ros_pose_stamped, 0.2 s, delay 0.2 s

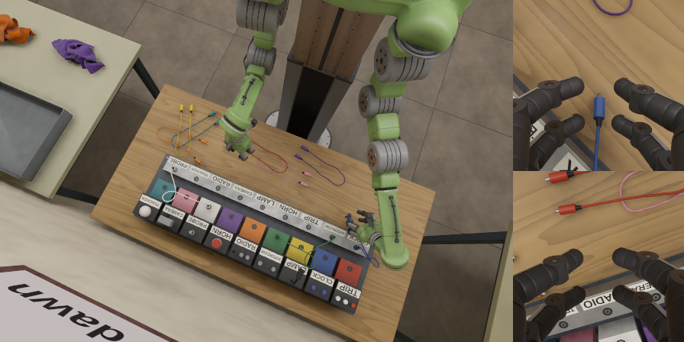R 351 -163 166, 0 0 -100, 34 94 0, 23, tips 18 -20 147, 18 20 147, -18 20 146, -18 -20 147. L 409 347 82, -42 -36 -83, -66 75 1, 24, tips 18 20 146, 18 -20 146, -18 -20 147, -18 20 147. Base. Camera 655 36 1237, -23 -10 -97, -39 92 0
right_pose: {position: {x: 0.3514, y: -0.1633, z: 0.1662}, orientation: {x: 0.173, y: 0.985, z: 0.002, w: 0.000}}
right_gripper: {position: 0.0234}
right_thumb: {thumb_x: 0.0184, thumb_y: -0.0198, thumb_z: 0.1466}
right_index: {index_x: 0.0184, index_y: 0.0196, index_z: 0.1466}
right_middle: {middle_x: -0.0184, middle_y: 0.0199, middle_z: 0.1464}
right_ring: {ring_x: -0.0184, ring_y: -0.0200, ring_z: 0.1465}
left_pose: {position: {x: 0.4093, y: 0.3469, z: 0.0819}, orientation: {x: 0.340, y: -0.895, z: 0.097, w: 0.272}}
left_gripper: {position: 0.0240}
left_thumb: {thumb_x: 0.0184, thumb_y: 0.0200, thumb_z: 0.1465}
left_index: {index_x: 0.0184, index_y: -0.0200, index_z: 0.1464}
left_middle: {middle_x: -0.0184, middle_y: -0.0198, middle_z: 0.1467}
left_ring: {ring_x: -0.0184, ring_y: 0.0202, ring_z: 0.1470}
base: {forward: 0.0000, left: 0.0000, turn_left: 0.000}

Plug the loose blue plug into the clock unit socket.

right_pose: {position: {x: 0.3512, y: -0.1633, z: 0.1663}, orientation: {x: 0.173, y: 0.985, z: 0.002, w: 0.000}}
right_gripper: {position: 0.0235}
right_thumb: {thumb_x: 0.0184, thumb_y: -0.0199, thumb_z: 0.1466}
right_index: {index_x: 0.0184, index_y: 0.0197, index_z: 0.1466}
right_middle: {middle_x: -0.0184, middle_y: 0.0197, middle_z: 0.1463}
right_ring: {ring_x: -0.0184, ring_y: -0.0203, ring_z: 0.1466}
left_pose: {position: {x: 0.4077, y: 0.3461, z: 0.0754}, orientation: {x: 0.323, y: -0.897, z: 0.098, w: 0.287}}
left_gripper: {position: 0.0238}
left_thumb: {thumb_x: 0.0184, thumb_y: 0.0201, thumb_z: 0.1464}
left_index: {index_x: 0.0184, index_y: -0.0201, index_z: 0.1464}
left_middle: {middle_x: -0.0184, middle_y: -0.0199, middle_z: 0.1467}
left_ring: {ring_x: -0.0184, ring_y: 0.0203, ring_z: 0.1470}
base: {forward: -0.0001, left: -0.0001, turn_left: 0.000}
